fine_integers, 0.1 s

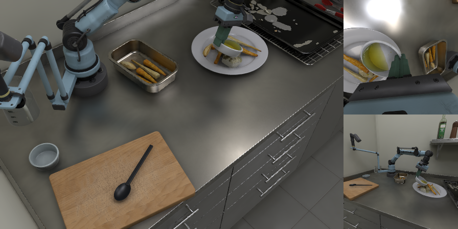R 476 91 138, -27 -22 -93, -72 -60 36, 4. Camera 404 -938 942, -6 65 -76, 100 8 -1
47592,9144,13795,25429,-11864,-2233,423

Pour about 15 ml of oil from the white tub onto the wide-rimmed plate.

47631,9201,13885,25304,-11817,-2253,0
